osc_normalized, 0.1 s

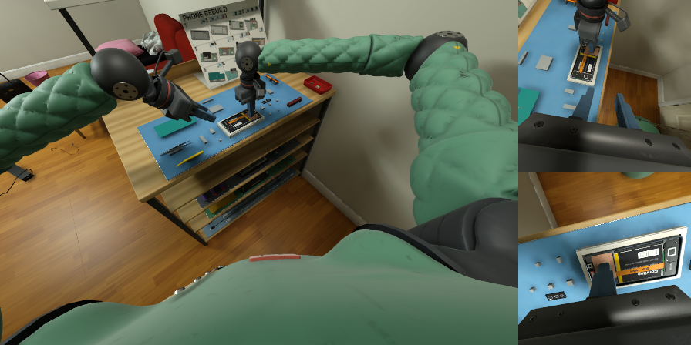R 726 -131 40, 0 0 -100, -42 91 0, 0. L 580 30 175, 28 -61 -74, -91 -41 0, 38. Base. Camera 131 -17 504, 54 -13 -83, -24 -97 0

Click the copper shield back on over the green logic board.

[0.001, 0.002, -0.003, -0.001, 0.001, -0.014, 1.00, 0.000, 0.000, 0.000, 0.000, 0.000, 0.000, 0.30, 0.000, 0.000, 0.000]
